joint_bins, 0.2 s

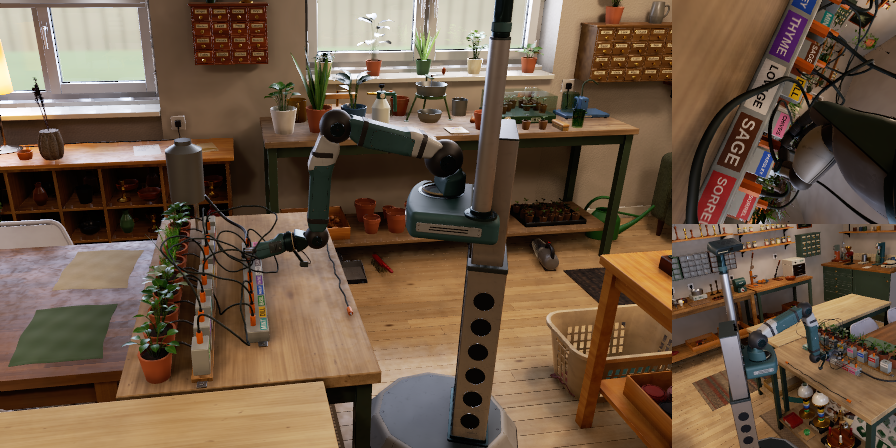R joints -17 66 110 -77 -72, 651 150 68, 89 -33 -31, 38 91 14, 0, tips 14 38 107, 19 53 109, 7 45 63. Torso joints 716. Base. Camera -10 1789 909, 20 -90 -39, -98 -22 1

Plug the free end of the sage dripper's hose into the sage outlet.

128 128 128 128 128 0 128 128 128 128 128 128 128 128 128 128 128 128 128
